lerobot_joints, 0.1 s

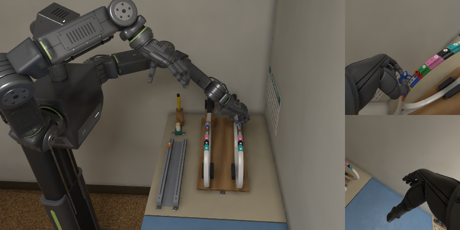R joints 161 31 -125 90 -60 76 -133, 484 -143 722, 0 0 -100, 100 0 0, 81, tips 13 -10 103, 18 89 104, 3 90 105, -11 90 102, -24 88 86. L joints 93 41 -113 78 53 -51 60, 669 280 297, 5 17 -98, -99 -9 -7, 2, tips 15 -28 90, 16 -47 91, 6 -37 52, -9 -36 47, -18 -35 43. Torso joints 891. Base. Camera 683 -836 1097, -23 80 -56, 97 22 -8
{"right_j1.pos": 161.0, "right_j2.pos": 30.6, "right_j3.pos": -125.2, "right_j4.pos": 90.1, "right_j5.pos": -60.3, "right_j6.pos": 75.8, "right_j7.pos": -133.5, "right_grip.pos": 100, "right_thumb_x.pos": 12.5, "right_thumb_y.pos": -10.4, "right_thumb_z.pos": 103.3, "right_index_x.pos": 17.8, "right_index_y.pos": 89.0, "right_index_z.pos": 104.3, "right_middle_x.pos": 3.3, "right_middle_y.pos": 89.6, "right_middle_z.pos": 105.3, "right_ring_x.pos": -10.6, "right_ring_y.pos": 89.9, "right_ring_z.pos": 102.2, "right_little_x.pos": -23.7, "right_little_y.pos": 87.8, "right_little_z.pos": 85.8, "left_j1.pos": 93.0, "left_j2.pos": 41.0, "left_j3.pos": -112.6, "left_j4.pos": 78.5, "left_j5.pos": 53.5, "left_j6.pos": -50.7, "left_j7.pos": 60.3, "left_grip.pos": 3, "left_thumb_x.pos": 14.7, "left_thumb_y.pos": -27.5, "left_thumb_z.pos": 90.1, "left_index_x.pos": 15.9, "left_index_y.pos": -47.4, "left_index_z.pos": 91.3, "left_middle_x.pos": 5.5, "left_middle_y.pos": -37.5, "left_middle_z.pos": 52.5, "left_ring_x.pos": -8.8, "left_ring_y.pos": -36.2, "left_ring_z.pos": 46.8, "left_little_x.pos": -18.4, "left_little_y.pos": -35.0, "left_little_z.pos": 43.1, "t1.pos": 891.0, "forward.pos": 0.0, "left.pos": 0.0, "turn_left.pos": 0.0}

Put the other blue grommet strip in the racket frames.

{"right_j1.pos": 160.9, "right_j2.pos": 30.6, "right_j3.pos": -125.2, "right_j4.pos": 90.0, "right_j5.pos": -60.3, "right_j6.pos": 75.8, "right_j7.pos": -133.5, "right_grip.pos": 100, "right_thumb_x.pos": 12.5, "right_thumb_y.pos": -10.3, "right_thumb_z.pos": 103.3, "right_index_x.pos": 17.8, "right_index_y.pos": 89.0, "right_index_z.pos": 104.3, "right_middle_x.pos": 3.3, "right_middle_y.pos": 89.6, "right_middle_z.pos": 105.3, "right_ring_x.pos": -10.6, "right_ring_y.pos": 89.9, "right_ring_z.pos": 102.2, "right_little_x.pos": -23.7, "right_little_y.pos": 87.8, "right_little_z.pos": 85.8, "left_j1.pos": 91.8, "left_j2.pos": 41.2, "left_j3.pos": -112.4, "left_j4.pos": 79.2, "left_j5.pos": 49.6, "left_j6.pos": -50.4, "left_j7.pos": 65.1, "left_grip.pos": 0, "left_thumb_x.pos": 15.6, "left_thumb_y.pos": -33.4, "left_thumb_z.pos": 87.9, "left_index_x.pos": 16.8, "left_index_y.pos": -41.8, "left_index_z.pos": 88.4, "left_middle_x.pos": 5.5, "left_middle_y.pos": -37.5, "left_middle_z.pos": 52.4, "left_ring_x.pos": -9.1, "left_ring_y.pos": -36.4, "left_ring_z.pos": 46.4, "left_little_x.pos": -17.9, "left_little_y.pos": -34.2, "left_little_z.pos": 43.7, "t1.pos": 891.0, "forward.pos": 0.0, "left.pos": 0.1, "turn_left.pos": 0.0}
